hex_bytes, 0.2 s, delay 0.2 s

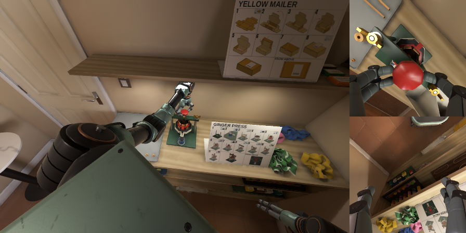R 445 669 17, 17 97 19, -75 0 66, 126, tips 0 -75 146, 12 74 147, -12 74 147. L 67 610 581, 0 100 0, 86 0 52, 49, tips 0 35 134, 12 -32 131, -12 -31 131. Base. Head 41 48. Camera 1705, 0 74 67, 100 0 0

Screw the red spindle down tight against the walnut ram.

8008008008008008000008008008008008008008008008007FB7FD8027F77FCA72C068007FA7D8800800800800800800800800800800800
